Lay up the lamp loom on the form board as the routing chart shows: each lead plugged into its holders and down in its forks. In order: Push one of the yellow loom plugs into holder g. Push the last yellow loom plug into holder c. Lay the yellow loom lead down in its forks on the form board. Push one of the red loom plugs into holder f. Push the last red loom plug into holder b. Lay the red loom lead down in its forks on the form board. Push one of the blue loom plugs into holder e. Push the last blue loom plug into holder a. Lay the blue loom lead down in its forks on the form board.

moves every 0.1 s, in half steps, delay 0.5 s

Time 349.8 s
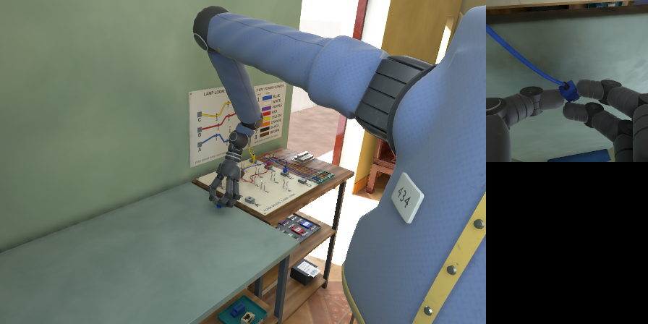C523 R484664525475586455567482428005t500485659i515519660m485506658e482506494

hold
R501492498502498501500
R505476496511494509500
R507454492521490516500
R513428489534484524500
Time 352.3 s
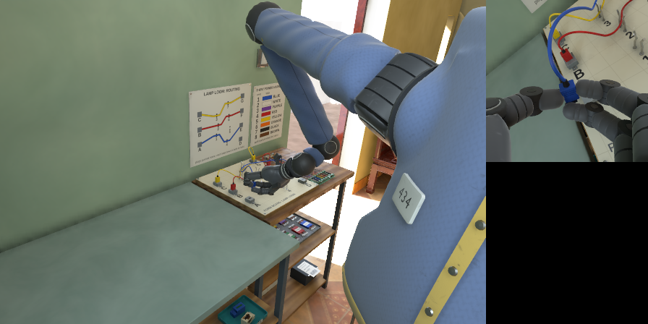C523 R516650536441560555581547535005t500485659i515518660m485506659e524503518

Rt500506496i500493497m500501501
hold
R503496499
R500498500499498497500
R493498505492490486500e464442479
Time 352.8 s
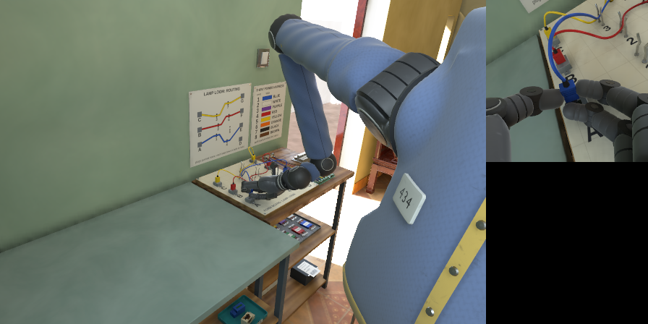C523 R514657539441556559581543540005t500485659i515518660m485506659e536508523

R486498513483484474500e448398461
R484498516479486465500m500500501e428380445
R484502516477492459500t500507495i500492496m500499500
R485504514475498458500t500508495i500491496e413410431
R488508514478500462500e439434446
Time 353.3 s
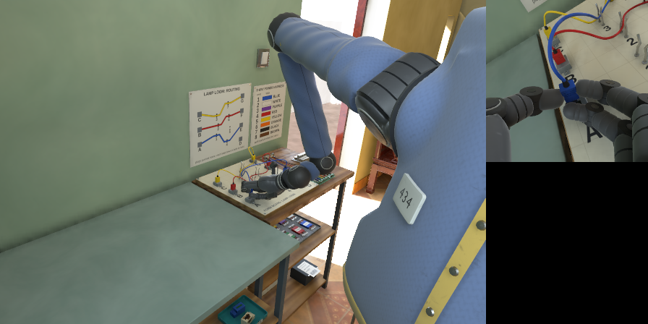C523 R513657540442559555581541542005t500485659i515518660m485506659e532504521

R492508509481500468500m500499500e456464464
R498510503486500480500
R503508499493502489500
R506502497t500507496i500492497m500500501
R505500491t500508495i500491496
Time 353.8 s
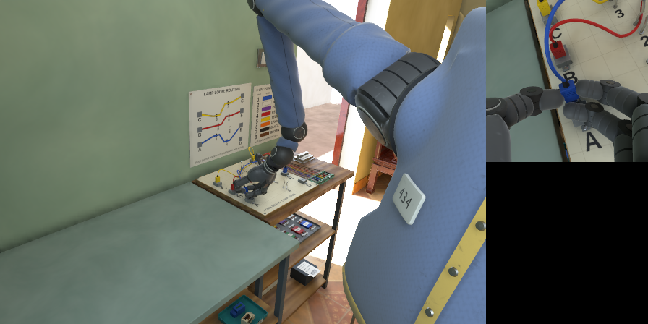C523 R509660544460583538588522542005t500485659i515518660m485506659e515479507

R508498491498500499500
R509496489
R509496489
R510496490
hold
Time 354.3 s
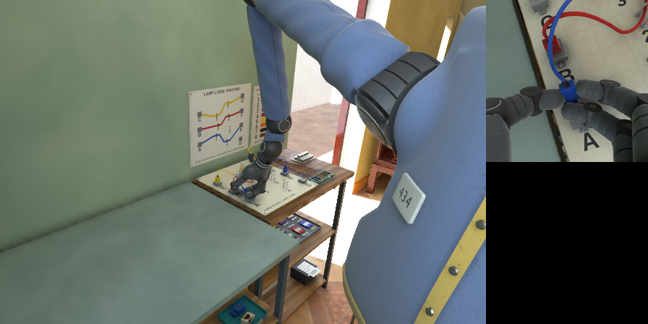C523 R509662545469589533590517540003t500485659i515518660m485504658e511476504

hold
hold
R506498494
R509496492
R510496490
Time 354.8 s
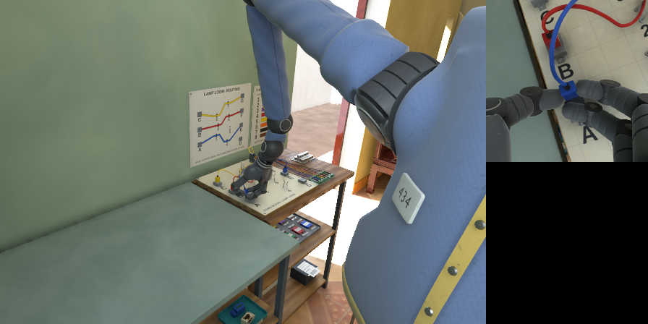C523 R511661543469589532590517540004t500485659i515519660m485505659e510476503

R509496492m500497498
hold
hold
Rt500507496i500492496m500500499
Rt500506496m500501500
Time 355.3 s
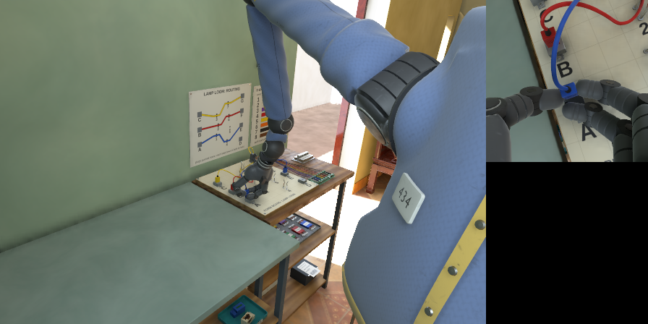C523 R512661542469589532590517540004t500485659i515519660m485505660e511476503

Rt500503498i500495498m500503502
R501494498
R501490498m500502501
R501486498
R504484498
R508486493499496497500
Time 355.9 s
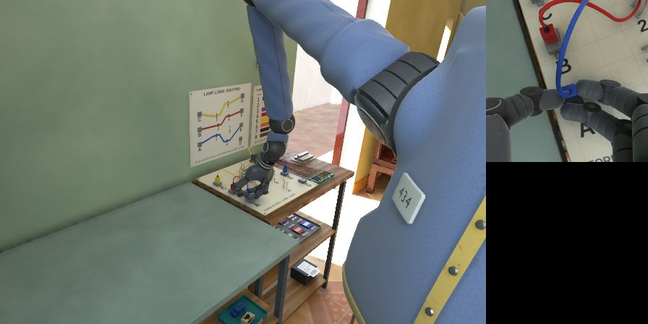C523 R512661542469589532590517540003t500485659i515519660m485504658e511476503

R512490486496494495500
R515496486496494495500
R513500489498496496500
R509500492498498499500
Re511506509
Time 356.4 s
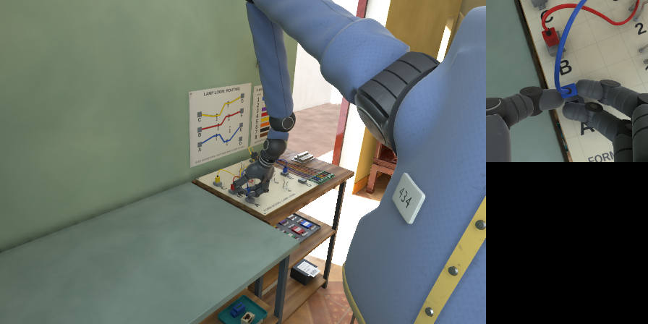C523 R512659541469590532590516541004t500485659i515519660m485506659e510474502

R504498498
hold
hold
hold
R501496498509500505500
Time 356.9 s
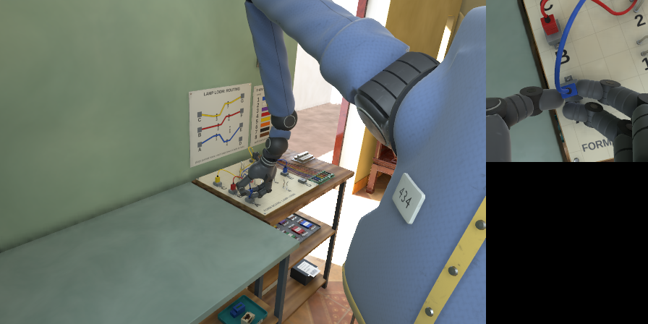C523 R515659539471591528589515544005t500485659i515519660m485506659e509473502

R502498497516500509500
R502500497511500509500t500504498i500494498
R501502498
R501502498
R502502497
R502502497
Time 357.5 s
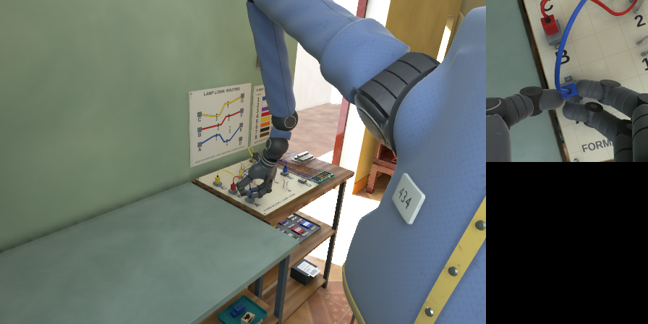C523 R515659539469590532588515544005t500485659i515519660m485506659e511475503

R503502499
Ri500494497
Rt500505497m500499499
Ri500493497
Rt500506496i500492496m500498499
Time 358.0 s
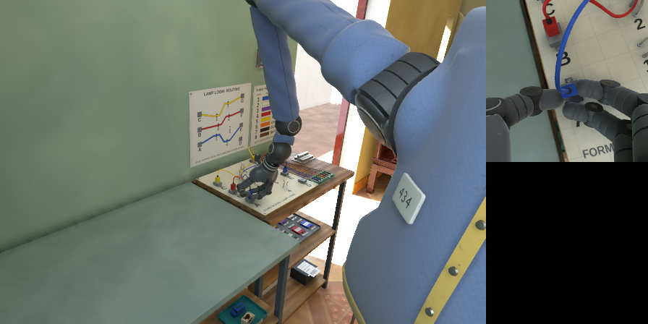C523 R515660539466588535588516545005t500485659i515519660m485506659e512477505

Rt500507496i500491496m500498499
Rt500508496
R504500498
R505500499
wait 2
R505496499
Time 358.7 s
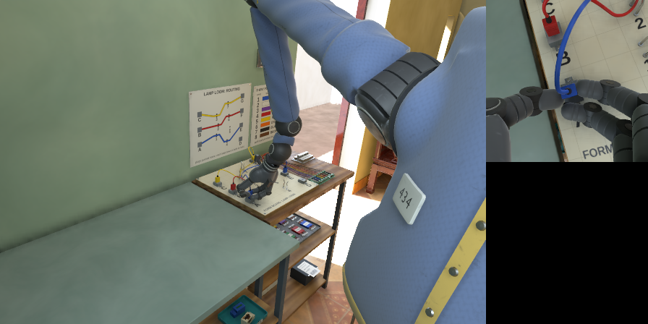C523 R515660539466588535588516545004t500485659i515519660m485504658e513477505

R504494498
R501494498491500492500t500506496
R501494498484500484500t500504498i500493497m500501501
R500492500489500487500m500502501
R501496498m500501501
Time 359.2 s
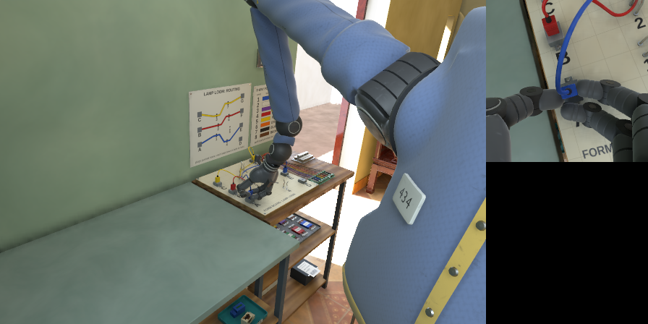C523 R515660539466587535588516545003t500485659i515519660m485503658e513477505

Rt500504498
R503502499t500503498i500494497m500501500
R501502498
R501504498t500504498
Rt500505497i500493497m500499500
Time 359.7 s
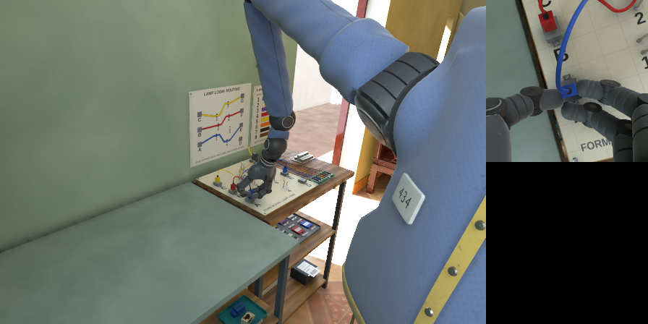C523 R515660539473592528589512544004t500485659i515519660m485504658e508474501

Rt500506497i500492497
hold
Rt500507496i500491496m500498499
Rt500509495i500489496m500497498
Rt500514492i500486493m500493496
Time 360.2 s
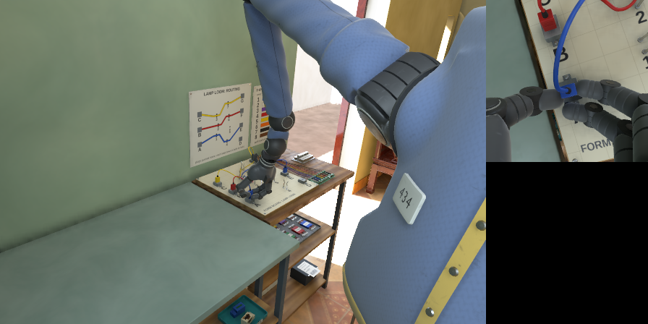C523 R515661539473592528589512544004t500485659i515519659m485505658e508475501

R504498498t500516490i500484492m500493495
Rm500495497
Ri500483492
R504496498
hold
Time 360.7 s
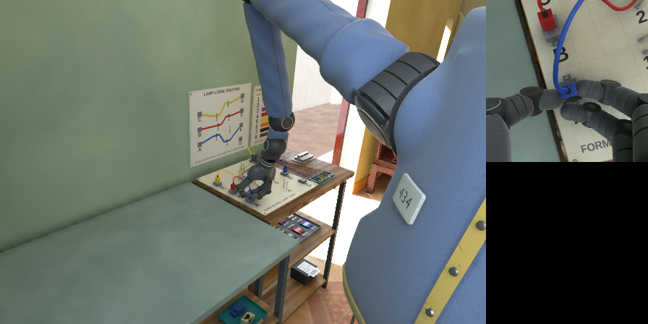C523 R515661539473592528589512544002t500485659i515519660m485501656e508474501

R501496498t500514491
Rt500511494i500485493m500499500
Rt500507496i500488495m500502502
hold
hold
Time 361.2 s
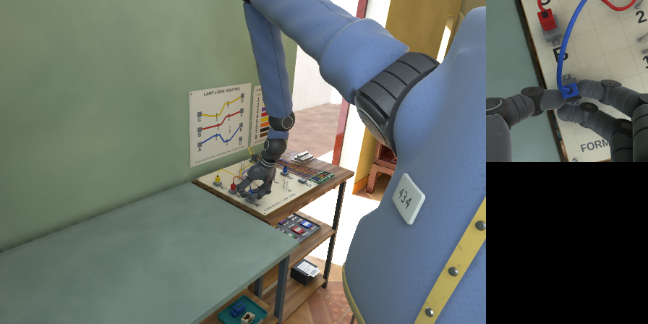C523 R515661539473592528589512544001t500486659i515520660m485499656e508474501

R502496497501500505500m500501500e517508514
R502494497504500509500e526512519
R501496498506500510500t500508495i500488494m500500499
R501498498506500510500
Rm500500501
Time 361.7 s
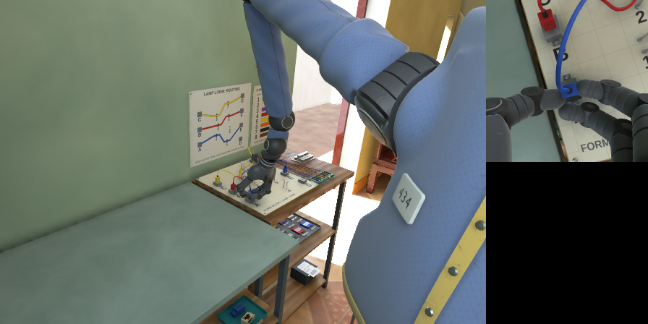C523 R515660539473592528589512544001t500486659i515519660m485501657e508474501

Rt500507496
hold
hold
R501496498503500502500
R499498497502500504500
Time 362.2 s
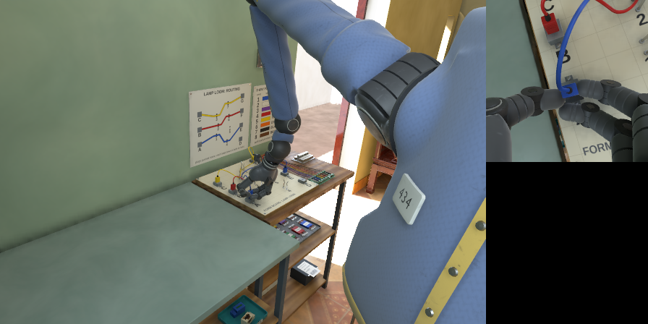C523 R515660538467589531588517544002t500486659i515519660m485501657e512476504

R499500497
R501500498502500501500
R503500499
R504500498502500501500
R504502498501500503500t500508495m500500499
R504504498501500503500t500510494i500487493m500498498
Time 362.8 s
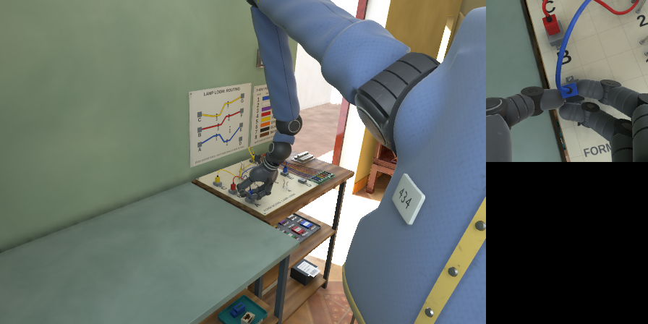C523 R515660538465588532588518544002t500486659i515519660m485501658e513477505

Rt500511494i500485493m500497498
R501502498t500513492i500484492m500497498
Rt500514492i500483492m500496498
Rt500515490i500482491m500495497
hold
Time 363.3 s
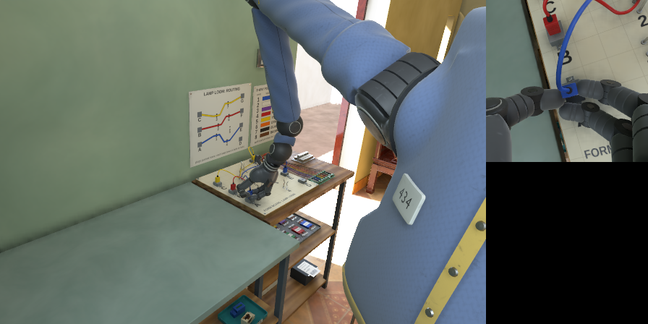C523 R515661538465588533587518545002t500486659i515519660m485501657e514478506

R502500497499500497500
R504500498499500495500
R504500498497500494500
R504500498497500494500
R504500498497500494500
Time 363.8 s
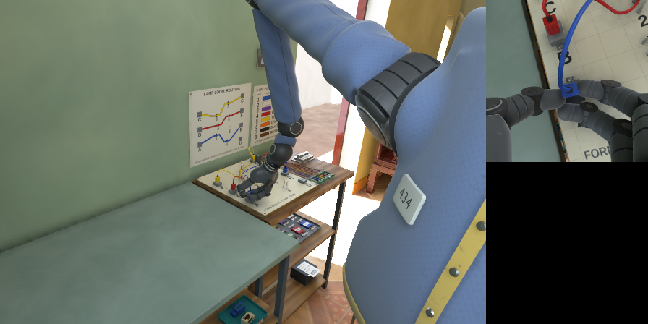C523 R515661539464587533587519545000t500486659i515519660m485499656e514478506

R505500499497500494500
hold
hold
hold
hold
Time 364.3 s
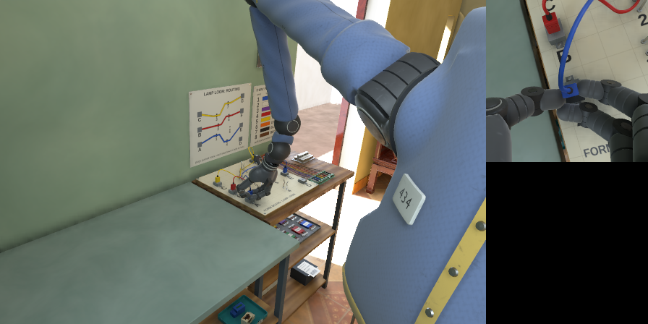C523 R515661538468589532588516545000t500486659i515519660m485499656e511476504

hold
R503500495
hold
R503502495
hold
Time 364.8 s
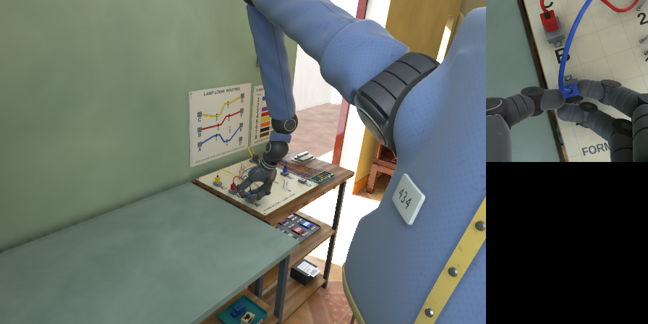C523 R515661539470590531588514545000t500486659i515519660m485499656e510476503

R504502498
hold
hold
R502502497
hold
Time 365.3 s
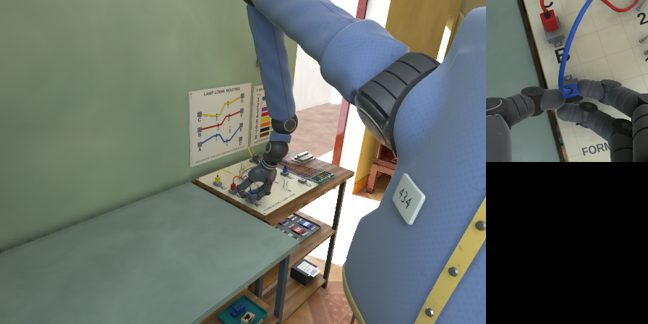C523 R515661539470590531588514545000t500486659i515519660m485499656e510476503

R501504498
hold
R502504497
R502504497
R502506497
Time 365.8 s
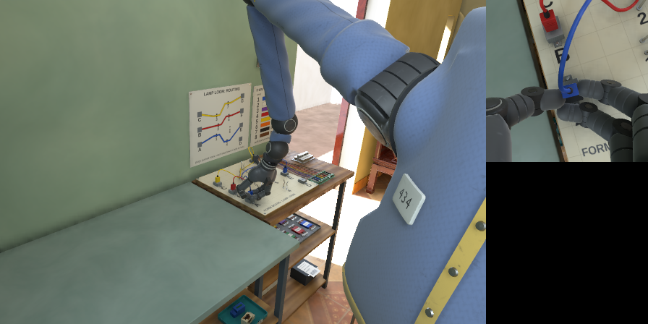C523 R515661539470590531588514545000t500486659i515519660m485499656e510476503

hold
R503504499500500500500
R503504499501500498500
hold
hold
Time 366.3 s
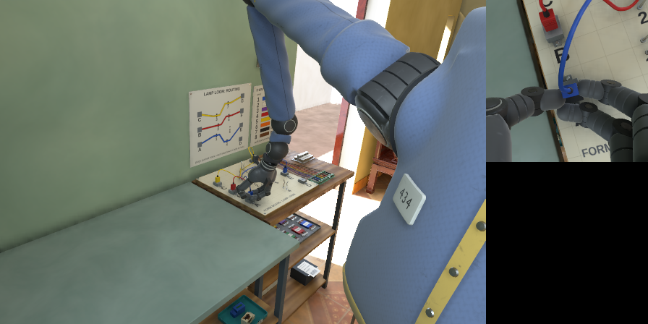C523 R515662539470590531588514545000t500486659i515520660m485499656e510477503

R504502498500500500500
R503500499t500515492i500481490
hold
R502498501
R505496499
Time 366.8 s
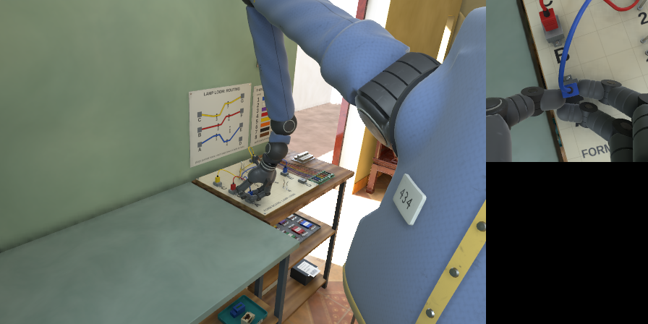C523 R515662539471590531588513545000t500486659i515520660m485499656e510477503

hold
R503496499
R501494498
R501496498
R501500498
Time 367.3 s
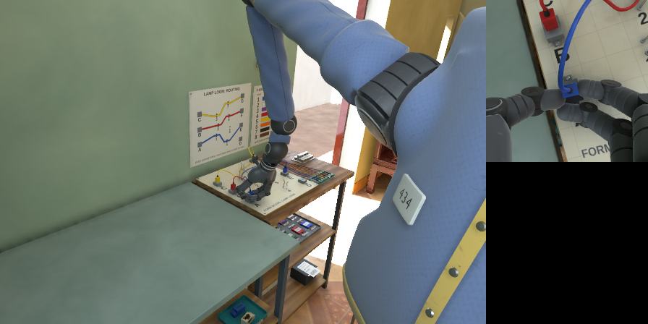C523 R515662539471590531588513545000t500487659i515520660m485499656e510476503

R501502498
R501504498t500513492i500482490m500497498
Rt500514491i500480489m500496497
R501502498
R499500497
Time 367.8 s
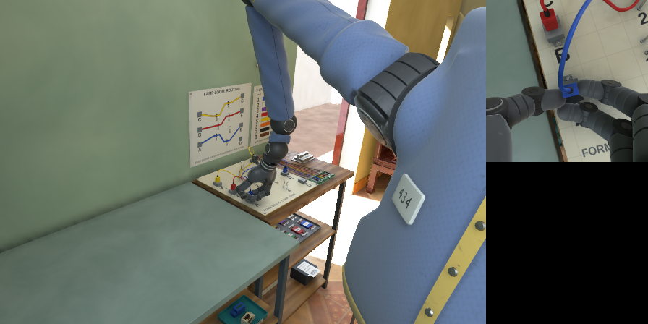C523 R515662539471590531588513545000t500487660i515520660m485499656e509476503

R498500499
R498498499
R500496500
hold
R503500499
R503502499
R503504499
